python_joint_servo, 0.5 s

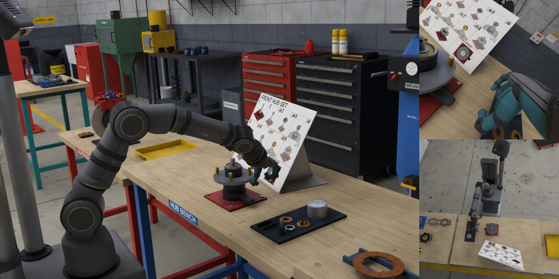R joints 19 26 10 89 30 33 -30, 600 -22 99, 2 24 -97, 100 6 3, 31, tips 13 10 91, 13 69 92, 5 37 62. Torso joints 449. Base. Camera -144 -1150 639, 43 86 -28, 88 -47 -7
arm.servo_j([0.326, 0.448, 0.166, 1.550, 0.521, 0.584, -0.532])
arm.gripper.move(0.031)
arm.move_thumb(0.013, 0.010, 0.091)
arm.move_index(0.013, 0.069, 0.092)
arm.move_middle(0.005, 0.037, 0.062)
torso.move(0.449)
base.move(0.000, 0.000, 0.000)

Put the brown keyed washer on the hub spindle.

arm.servo_j([0.494, 0.655, 0.262, 1.317, 0.495, 0.787, -1.018])
arm.move_thumb(0.013, 0.009, 0.091)
arm.move_index(0.013, 0.070, 0.092)
arm.move_middle(0.005, 0.036, 0.062)
